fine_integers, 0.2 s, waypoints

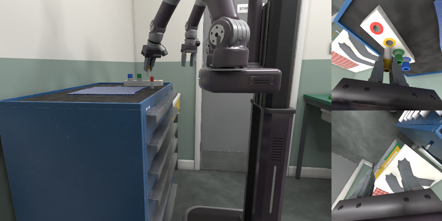R 223 -432 1070, 10 -9 -99, 71 70 0, 60. L 425 -201 1053, 33 -35 -87, 73 69 0, 18. Base. Camera 154 925 1071, 15 -97 -21, -99 -15 -1
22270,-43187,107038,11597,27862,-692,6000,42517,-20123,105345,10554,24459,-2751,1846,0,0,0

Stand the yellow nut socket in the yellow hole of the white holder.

22293,-43181,107029,11600,27867,-702,6000,42548,-20145,104047,10546,24460,-2762,33,1,-3,-1
